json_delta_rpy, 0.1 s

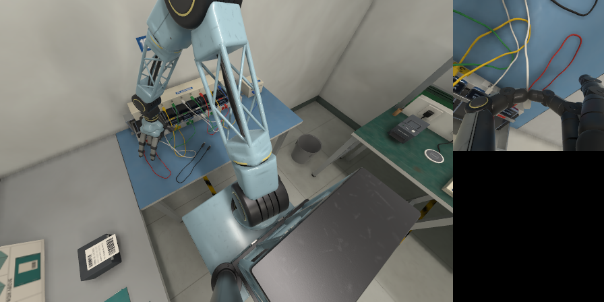R 632 173 914, 8 17 -98, -62 78 8, 0, tips 0 -12 158, 30 104 172, 0 8 160, -30 109 169. Base. Camera -3 163 1632, 44 -30 -85, -57 -82 0

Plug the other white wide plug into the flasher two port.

{"arm": {"position": {"x": 12.9, "y": -8.1, "z": 5.4}, "rotation": {"roll": 0.6, "pitch": -0.7, "yaw": -6.8}, "thumb": {"thumb_x": 0.0, "thumb_y": 1.1, "thumb_z": -0.5}, "index": {"index_x": 0.0, "index_y": -1.0, "index_z": 0.5}, "middle": {"middle_x": 0.0, "middle_y": -1.0, "middle_z": -0.5}, "ring": {"ring_x": 0.0, "ring_y": -1.3, "ring_z": 0.9}}}
